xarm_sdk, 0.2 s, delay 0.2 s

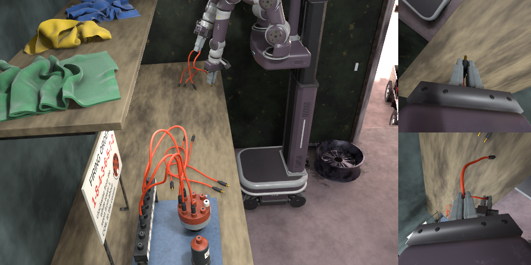R 447 -7 1098, 42 30 -86, -69 -51 -51, 6. L 383 69 941, 19 -6 -98, 77 63 11, 13. Base. Camera 428 1784 1831, 2 -81 -58, -100 2 -6
right.set_servo_cartesian([446.5, -7.2, 1097.7, -149.2, -0.2, -53.8])
right.set_gripper_position(55)
left.set_servo_cartesian([383.2, 69.4, 941.2, 173.7, 9.4, 128.2])
left.set_gripper_position(121)
base.move(0.0, 0.0, 0.0)

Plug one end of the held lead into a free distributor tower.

right.set_servo_cartesian([448.4, -7.3, 1097.8, -149.2, -0.3, -53.8])
right.set_gripper_position(363)
left.set_servo_cartesian([368.5, 64.5, 998.9, 179.4, 7.3, 127.3])
left.set_gripper_position(0)
